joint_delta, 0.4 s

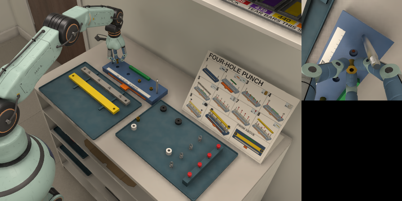R joints -17 66 46 -2 64 17, 651 200 82, -1 -1 -100, 100 2 -1, 9, tips 0 -13 146, 11 6 146, -12 6 147. Torso joints 319. Base. Camera -131 -816 1125, 49 48 -73, 70 -71 0

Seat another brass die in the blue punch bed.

R497507503498483509491t500513494i484493491m517489489
